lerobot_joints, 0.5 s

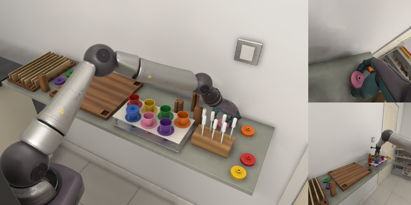R joints 18 67 -52 65 46 32 7, 542 -509 17, 0 -1 -100, 31 -95 0, 54, tips 15 11 125, 24 80 126, 6 79 125, -10 40 66, -22 39 60. Torso joints 696. Base. Camera -289 -422 762, 76 18 -63, 23 -97 -1
{"j1.pos": 18.2, "j2.pos": 67.0, "j3.pos": -51.6, "j4.pos": 65.1, "j5.pos": 45.9, "j6.pos": 32.1, "j7.pos": 7.0, "grip.pos": 56, "thumb_x.pos": 15.5, "thumb_y.pos": 10.9, "thumb_z.pos": 124.7, "index_x.pos": 24.0, "index_y.pos": 80.4, "index_z.pos": 125.6, "middle_x.pos": 6.5, "middle_y.pos": 78.6, "middle_z.pos": 125.4, "ring_x.pos": -9.8, "ring_y.pos": 40.4, "ring_z.pos": 66.2, "little_x.pos": -21.5, "little_y.pos": 38.7, "little_z.pos": 59.9, "t1.pos": 696.2, "forward.pos": 0.0, "left.pos": 0.0, "turn_left.pos": 0.0}

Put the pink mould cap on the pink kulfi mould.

{"j1.pos": 18.1, "j2.pos": 66.1, "j3.pos": -52.0, "j4.pos": 65.1, "j5.pos": 45.5, "j6.pos": 33.0, "j7.pos": 7.0, "grip.pos": 34, "thumb_x.pos": 14.5, "thumb_y.pos": 12.6, "thumb_z.pos": 124.7, "index_x.pos": 24.0, "index_y.pos": 72.5, "index_z.pos": 125.6, "middle_x.pos": 6.5, "middle_y.pos": 74.8, "middle_z.pos": 124.6, "ring_x.pos": -9.9, "ring_y.pos": 40.4, "ring_z.pos": 65.5, "little_x.pos": -21.3, "little_y.pos": 38.6, "little_z.pos": 59.9, "t1.pos": 696.2, "forward.pos": 0.1, "left.pos": 0.0, "turn_left.pos": 0.0}
